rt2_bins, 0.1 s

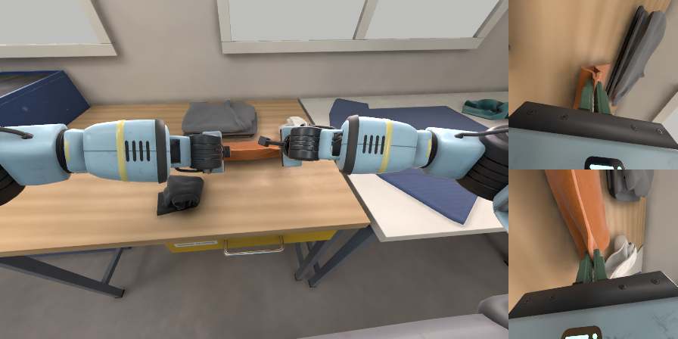R 674 -152 840, 75 0 -66, 66 1 75, 4. L 674 66 839, 76 -1 -65, 65 -1 76, 4. Base. Head -6 46. Camera 225 -8 1210, 69 -7 -72, -10 -99 0

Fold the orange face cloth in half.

0 126 128 126 128 127 128 255 126 128 126 129 127 128 251 128 128 128 128 128
